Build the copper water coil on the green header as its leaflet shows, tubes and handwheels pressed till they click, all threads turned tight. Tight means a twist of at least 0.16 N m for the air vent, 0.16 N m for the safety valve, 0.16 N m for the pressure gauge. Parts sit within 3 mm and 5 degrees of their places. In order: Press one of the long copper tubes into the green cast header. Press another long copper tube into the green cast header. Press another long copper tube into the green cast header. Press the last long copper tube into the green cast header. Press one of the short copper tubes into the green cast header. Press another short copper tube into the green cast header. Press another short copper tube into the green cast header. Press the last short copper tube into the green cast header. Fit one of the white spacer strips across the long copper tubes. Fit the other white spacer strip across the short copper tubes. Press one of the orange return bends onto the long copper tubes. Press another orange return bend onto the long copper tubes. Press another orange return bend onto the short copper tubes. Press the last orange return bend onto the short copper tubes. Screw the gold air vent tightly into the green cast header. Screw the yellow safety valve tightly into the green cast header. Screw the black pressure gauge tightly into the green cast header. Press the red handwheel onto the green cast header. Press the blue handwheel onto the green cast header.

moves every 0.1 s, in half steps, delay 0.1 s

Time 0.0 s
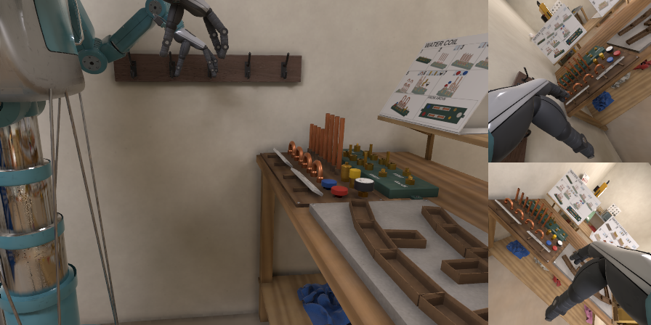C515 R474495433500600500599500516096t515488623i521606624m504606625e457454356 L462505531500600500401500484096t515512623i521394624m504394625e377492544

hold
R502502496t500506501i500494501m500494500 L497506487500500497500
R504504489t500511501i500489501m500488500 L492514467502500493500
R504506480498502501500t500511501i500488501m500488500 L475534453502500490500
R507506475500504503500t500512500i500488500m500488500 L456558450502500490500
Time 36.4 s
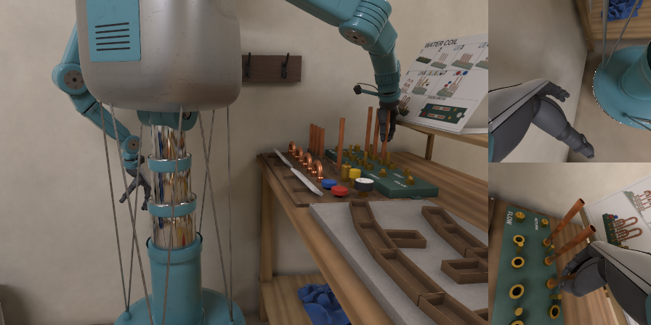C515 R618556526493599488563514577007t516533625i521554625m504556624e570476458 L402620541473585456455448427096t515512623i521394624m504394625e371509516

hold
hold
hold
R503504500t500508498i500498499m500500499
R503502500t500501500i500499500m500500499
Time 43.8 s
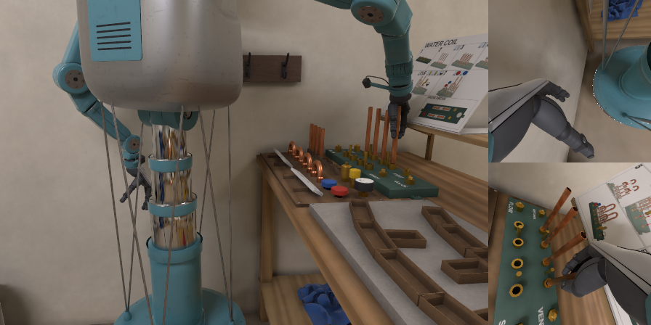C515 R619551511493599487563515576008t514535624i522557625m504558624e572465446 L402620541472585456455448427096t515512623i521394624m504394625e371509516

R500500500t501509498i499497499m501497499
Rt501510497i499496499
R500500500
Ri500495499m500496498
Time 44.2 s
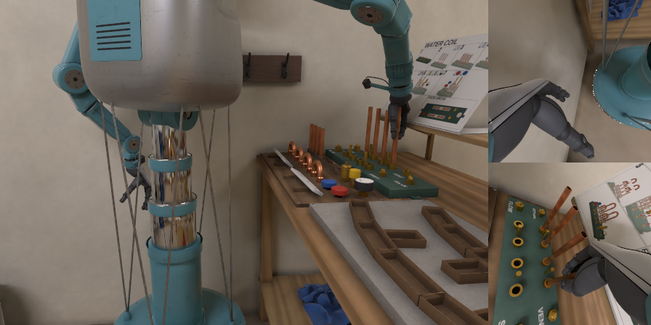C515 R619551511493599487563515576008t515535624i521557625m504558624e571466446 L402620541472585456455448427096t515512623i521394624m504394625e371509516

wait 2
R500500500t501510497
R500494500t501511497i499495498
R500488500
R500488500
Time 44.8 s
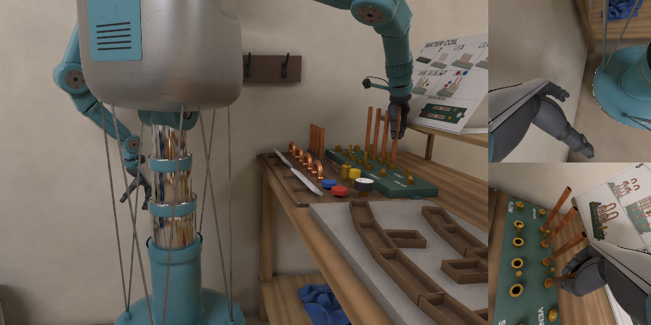C515 R619551511493599486563515576007t515535624i521557625m504558624e572465446 L402620541472585456455448427096t515512623i521394624m504394625e371509516

Rm500495498
hold
hold
R500502500
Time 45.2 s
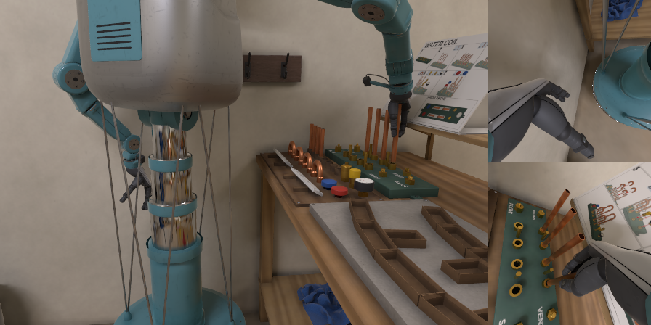C515 R619549511493599487563515576007t515535624i521557625m504558624e572465445 L402620541472585456455448427096t515512623i521394624m504394625e371509516

R498502501
R498504501500500503500
R500506500
R501508502
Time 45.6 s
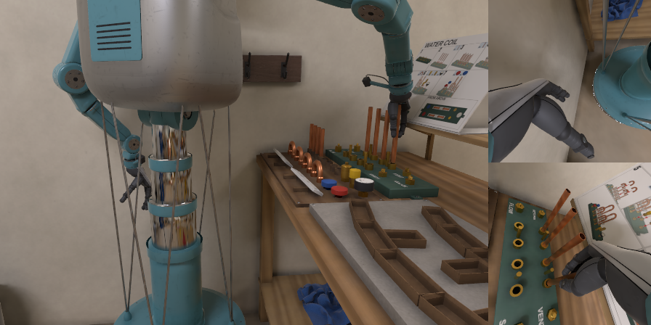C515 R619550511492599486563516576007t515535624i521557625m504558624e572465446 L402620541472585456455448427096t515512623i521394624m504394625e371509516

R498508501
R500510500
R502510499
R500510500
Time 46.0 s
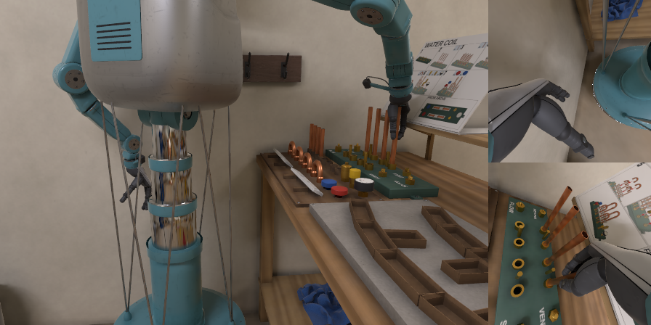C515 R619552511492599487563516576007t515535624i521557625m504558624e571466447 L402620541472585456455448427096t515512623i521394624m504394625e371509516

R500508500
R500508500
R500508500
R500508500
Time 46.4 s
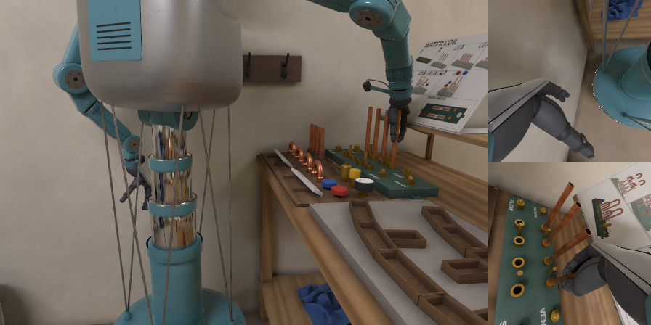C515 R619554511491599486563516576007t515535624i521557625m504558624e571467447 L402620541472585456455448427096t515512623i521394624m504394625e371509516

R500504500
hold
hold
R500502500
R500506500
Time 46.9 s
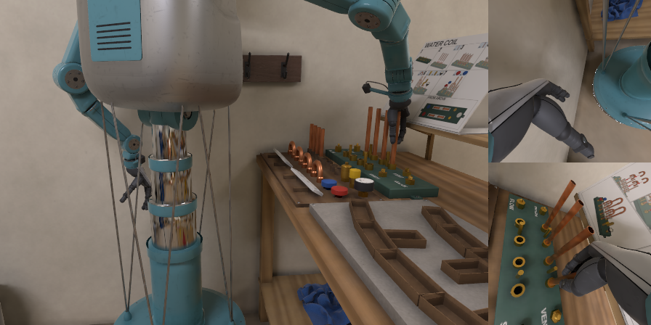C515 R619555511491599486563516576007t515535624i521557625m504558624e571468448 L402620541472585456455448427096t515512623i521394624m504394625e371509516

R499510498
R499512498
R499516498
R497520497
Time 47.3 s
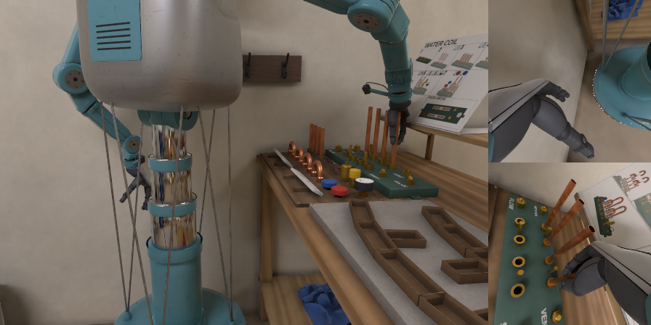C515 R619555511492599487563515576007t515535624i521556625m504557624e571469448 L402620541472585456455448427096t515512623i521394624m504394625e371509516

R496524495
R496530495t500511496i500497499
R496534495t501512496i500495498m501499500
R495536494
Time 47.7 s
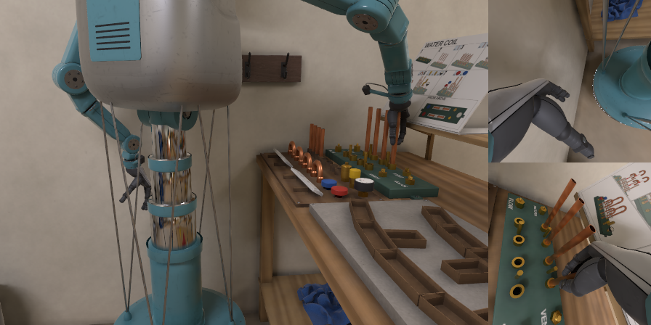C515 R619556511492599487563515576007t515534624i521556624m504556623e571469448 L402620541473585456455448427096t515512623i521394624m504394625e371509516

R495536494
hold
R506504500500500500500
hold
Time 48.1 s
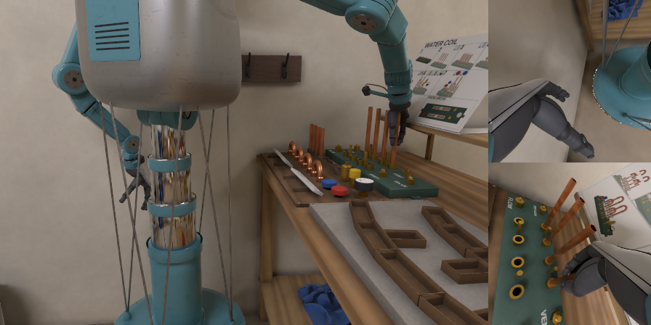C515 R619556511493599487564514576007t515533624i521555624m505556624e571470449 L402620541473585456455448427096t515512623i521394624m504394625e371509516

hold
Rt501513496
hold
hold
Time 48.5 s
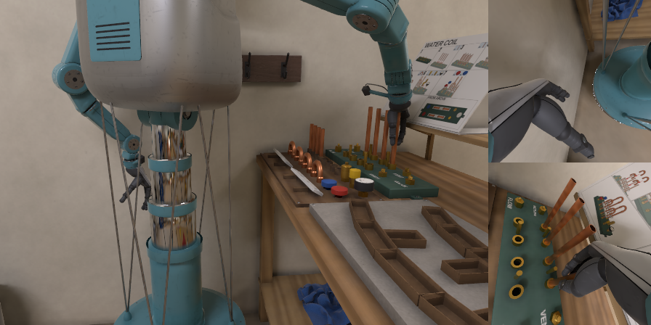C515 R619556511493599488564514576008t516533624i521555624m505556624e571469448 L402620541473585456455448427096t515512623i521394624m504394625e371509516

R503504500t500507498i500498499
Rt499500500i500500501m500500501
R503502500t500499500i500501500m500501500
R503496500t500499500i500502500m500502500
R503476500t500499500i500503500m500503500
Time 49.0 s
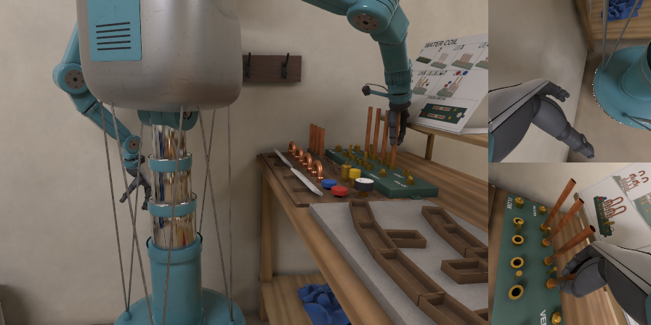C515 R619556511493599488564514576010t515531625i521555625m505557625e571469448 L402620541472585456455448427096t515512623i521394624m504394625e371509516

R503452500t500498500i500503500m500504500
R503424500t500496499i500506500m500506500
R500408500i500506500m500506500
R498404501t500498500i500506501m500504501
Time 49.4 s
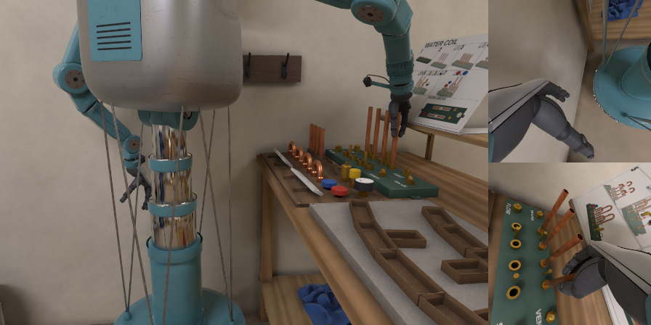C515 R620547511493599488564514576017t516528625i521559624m505561624e572464445 L402620541472585456455448427096t515512623i521394624m504394625e371509516

R494410505t500501500
R477434520m500501501
R459460536501504502500
R441492552502510499500
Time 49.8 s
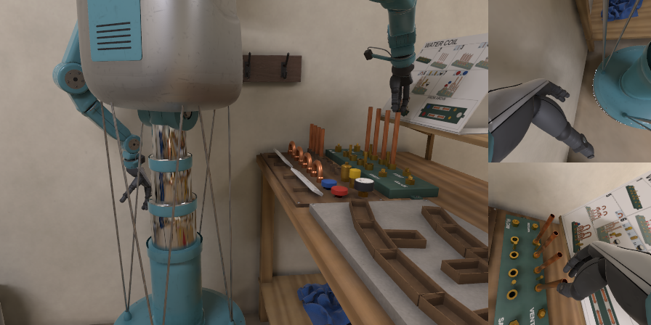C515 R618529513493599488564514576023t516527624i521565625m505565625e572455441 L402620541472585456455448427096t515512623i521394624m504394625e371509516

R429514562503512497500
R423530567503512497500i500501500
R423538567503512497500
R425542566503512497500
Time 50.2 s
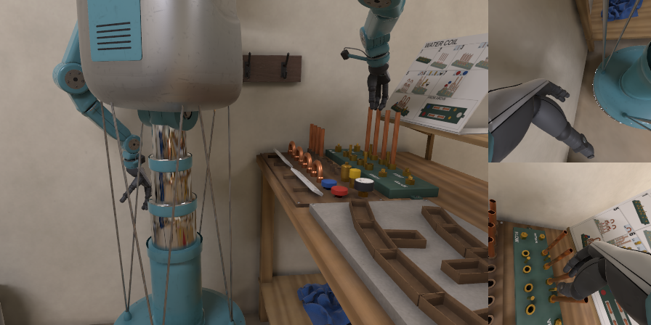C515 R604530525494599490569512571022t516528624i521565625m505566626e573460444 L402620541472585456455448427096t515512623i521394624m504394625e371509516

R425542566503512497500
R425542566503512497500e488560553
R426540565503510497500
R428538563503510497500
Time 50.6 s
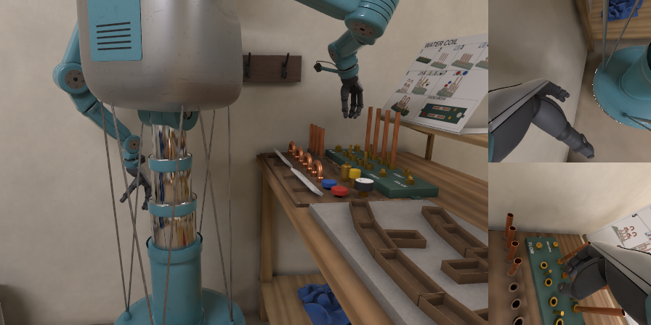C515 R588539539495600492576509565023t516528624i522566625m505566626e571473454 L402620541472585456455448427096t515512623i521394624m504394625e371509516

R432536559503510497500
R447530546503508497500
R462522533502506499500
R480512517
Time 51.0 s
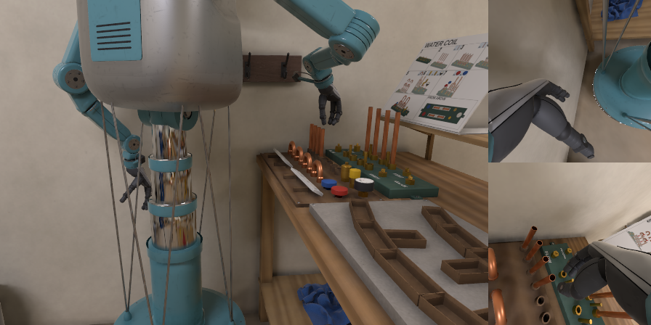C515 R575546551496600495580506560023t516528624i522566625m505566626e566484466 L402620541472585456455448428096t515512623i521394624m504394625e371509516

hold
hold
hold
hold
R499518498
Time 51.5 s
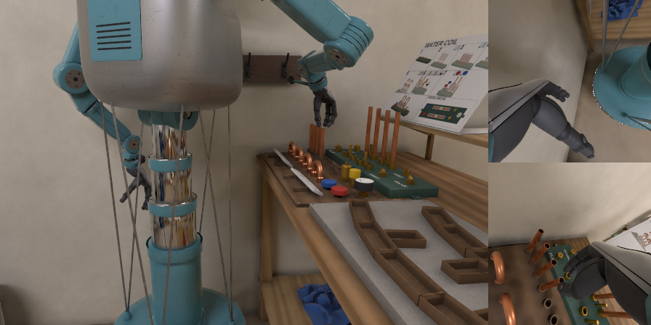C515 R572548553496600495581506559023t516528624i521566625m505566626e564486468 L402620541472585456455448427096t515512623i521394624m504394625e371509516

R497538497
R496564498
R497578500
R499580498e479524513
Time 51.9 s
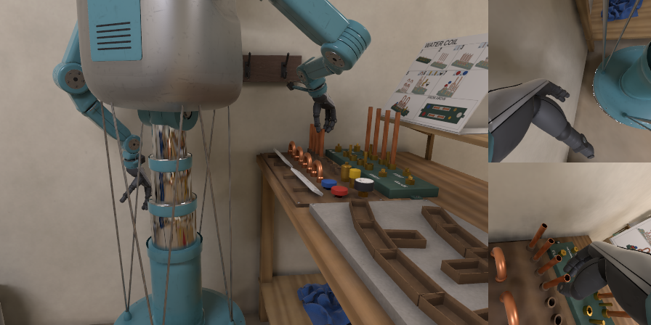C515 R572555553496600495581506559023t516528624i522566625m505566626e562489469 L402620541472585456455448427096t515512623i521394624m504394625e371509516

R500570500
R500550500
R500534500t500502500i500498500m499497500
R500522500t500504500i500496500m499495500
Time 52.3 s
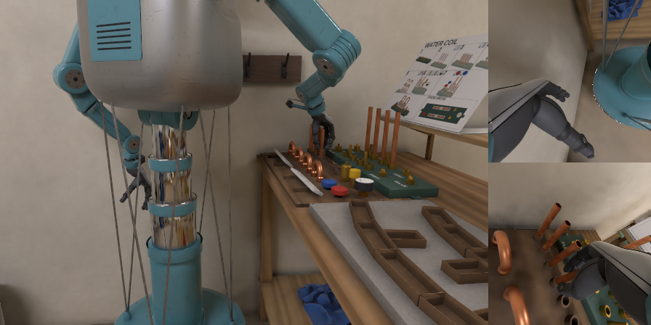C515 R572569552496600495581506559023t516528624i522566625m505566626e558494471 L402620541472585456455448427096t515512623i521394624m504394625e371509516

R500518500i500496500m500494500
R500510500t499504500i500496500m500494499
R500504500t499503500i500496500m500495499
Rt500503500i500496500m500497500
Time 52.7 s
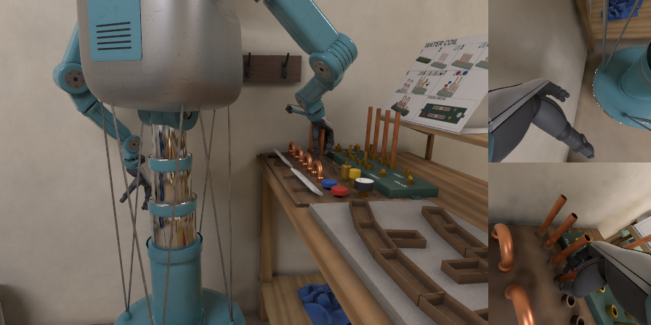C515 R572573552496600495581506559014t516532624i521562625m504559625e556495472 L402620541472585456455448427096t515512623i521394624m504394625e371509516

Rt500504500i500496500
Rt500501500i499499500
Rt501506498i499497499m500498499
Rt501510496i499494497m500497498
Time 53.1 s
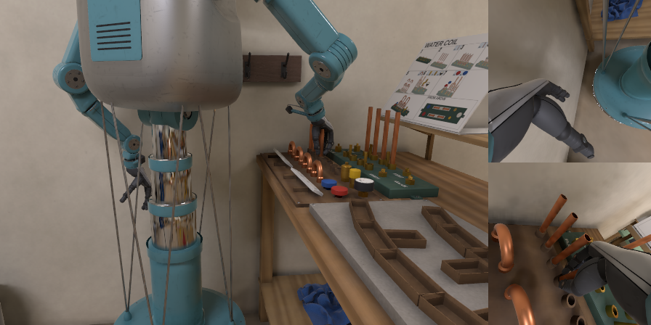C515 R572573552496600495581506559009t515534625i521559626m504557626e556495472 L402620541472585456455448427096t515512623i521394624m504394625e371509516

Rt501511496i500493497m500496498
Rt501511497i500492497m500495498
hold
hold
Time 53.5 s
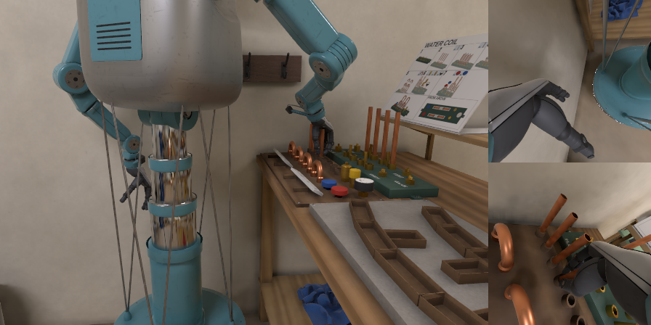C515 R572573552496600495581506559007t515535624i521558625m504556625e556495472 L402620541472585456455448427096t515512623i521394624m504394625e371509516

R500478500i499493498
R502452499
R508428491
R514414477
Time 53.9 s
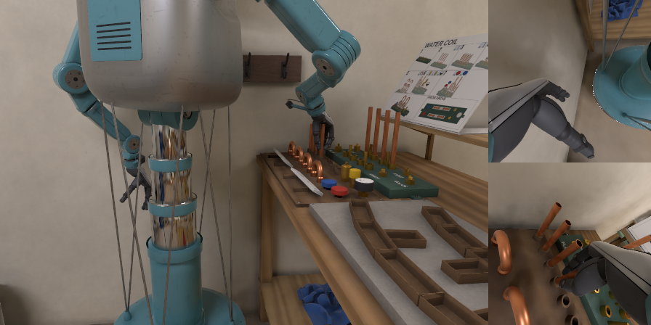C515 R572567552496600495581506559006t516535624i521558625m503556625e558494471 L402620541472585456455448427096t515512623i521394624m504394625e371509516

R528416456e540446449
R539432439e540438436
R547452424e533436428
R552470414
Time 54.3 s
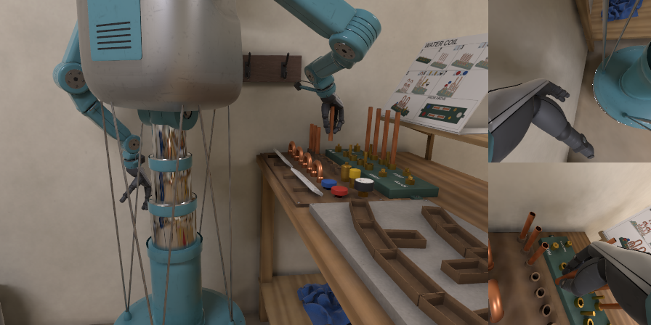C515 R578551542496600495581506559006t516535624i521558625m503556625e565484461 L402620541472585456455448428096t515512623i521394624m504394625e371509516

R557486410t500511496m501496498
R557498410
R555508411
R555520414
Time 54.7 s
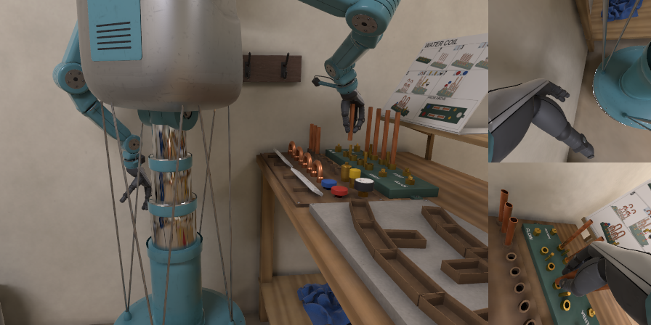C515 R590549524496600495581506559006t515535624i521558625m504556625e569471446 L402620541472585456455448427096t515512623i521394624m504394625e371509516

R549540425
R538556440
R521558463
R510548484
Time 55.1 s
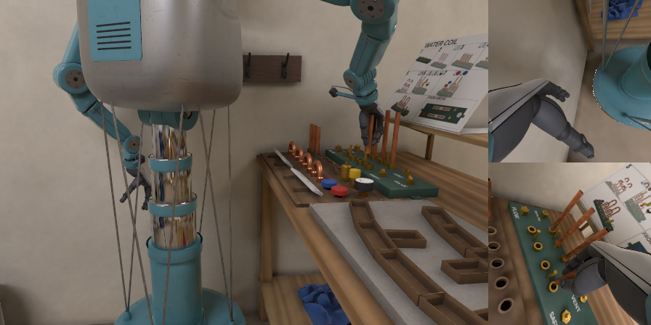C515 R599557510496600495581506559006t515535624i521558625m504556625e569465439 L402620541472585456455448427096t515512623i521394624m504394625e371509516

R502528496
hold
Rt499510497
hold
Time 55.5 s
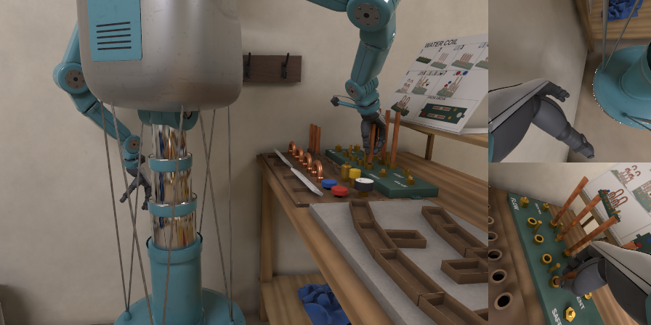C515 R600563508496600495581506559006t515535624i521558625m504556625e568468440 L402620541472585456455448427096t515512623i521394624m504394625e371509516

hold
R501502502
hold
R501504502
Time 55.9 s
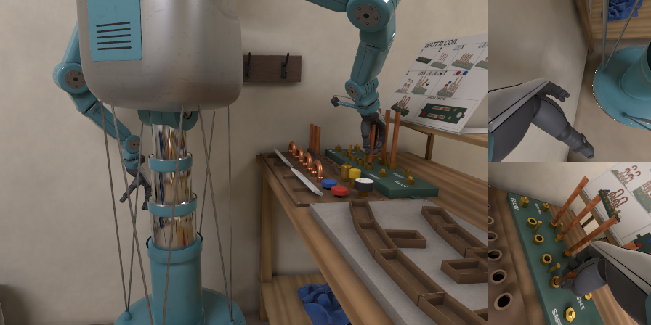C515 R600563509496600495581506559007t515535624i521557625m504556625e568469440 L402620541472585456455448427096t515512623i521394624m504394625e371509516

R501508502
R501508502
R500508500
R500506500
